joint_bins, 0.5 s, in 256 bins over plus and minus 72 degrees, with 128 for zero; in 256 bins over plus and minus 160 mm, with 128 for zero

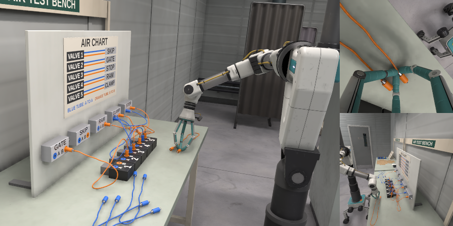R joints 66 80 -94 84 107 -57 -109, 447 -562 12, 8 29 -95, -26 93 26, 1, tips 0 -3 198, 10 6 199, -6 3 198. Torso joints 486. Base. Camera 183 948 607, 21 -94 -26, -97 -23 7

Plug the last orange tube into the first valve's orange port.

132 133 132 135 126 120 132 0 128 120 132 138 134 133 119 133 133 128 128 128 128
